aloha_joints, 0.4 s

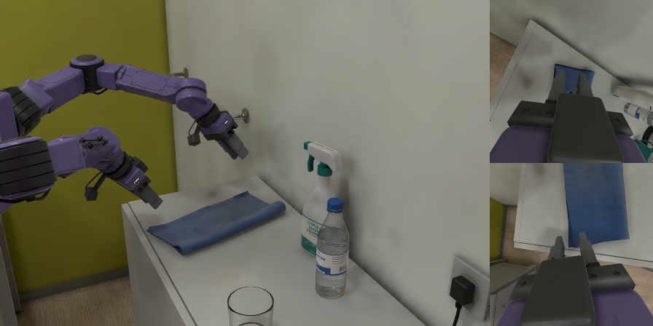R joints 102 -16 75 88 54 61 -132, 381 275 97, 35 46 -82, 79 -61 0, 31. L joints 136 83 42 106 47 73 -114, 556 487 144, 53 23 -82, 75 -58 32, 26. Torso joints 758. Camera 851 -868 725, -18 90 -40, 98 20 -1
[2.370, 1.450, 0.727, 1.856, 0.817, 1.273, -1.994, 0.28, 1.786, -0.272, 1.305, 1.541, 0.941, 1.059, -2.312, 0.33, 0.758]

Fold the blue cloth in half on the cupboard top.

[2.371, 1.450, 0.727, 1.856, 0.817, 1.273, -1.994, 0.28, 1.665, -0.317, 1.196, 1.455, 0.856, 0.966, -2.250, 0.33, 0.758]
